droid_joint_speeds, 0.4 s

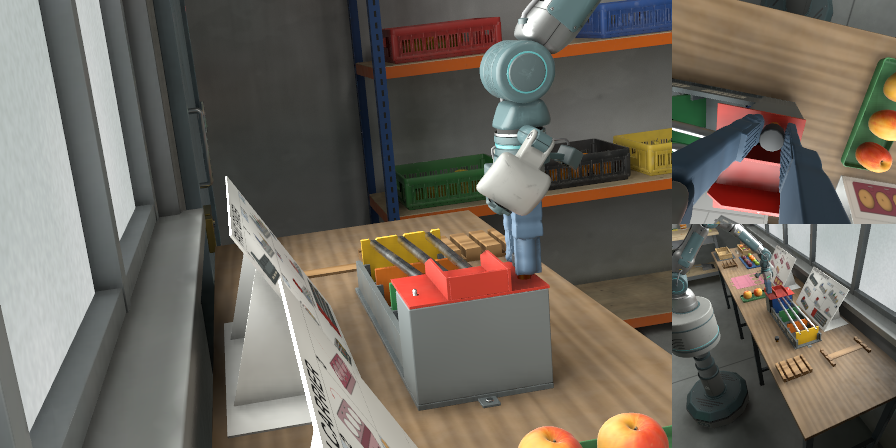R joints 54 35 102 0 42 5, 354 -449 1008, 0 0 -100, 86 51 0, 26. Torso joints 272. Base. Camera 1349 -154 1343, -84 -48 -24, -47 87 -11

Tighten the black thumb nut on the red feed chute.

[0.03, 0.04, -0.08, 0.00, 0.03, 2.12, 1.00, 0.000, 0.000, 0.000, 0.000]
